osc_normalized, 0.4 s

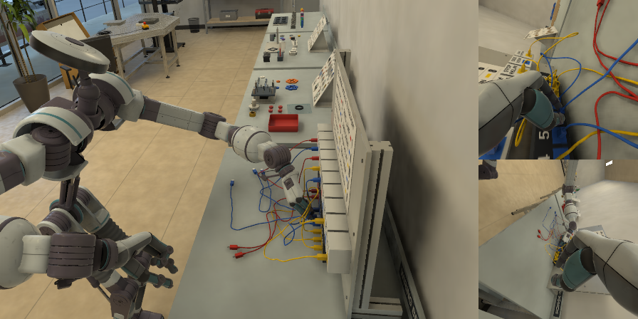R 535 -566 1143, 64 4 -76, 1 100 6, 8, tips 21 38 153, 23 79 155, 8 54 93. L 890 -23 912, 62 -5 -78, -7 99 -12, 1, tips 21 -43 153, 25 -73 154, 9 -56 78. Base. Camera 837 -1181 1830, -15 85 -50, 99 14 -6

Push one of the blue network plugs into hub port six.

[0.000, 0.000, 0.000, 0.000, 0.000, 0.000, 0.86, 0.000, 0.000, 0.000, 0.000, 0.000, 0.000, 0.000, 0.000, 0.000, 0.014, 0.000, -0.004, 0.000, 0.000, 0.000, 1.00, 0.000, 0.000, 0.000, 0.000, 0.000, 0.000, 0.000, 0.000, 0.000, 0.000, 0.000, 0.000]
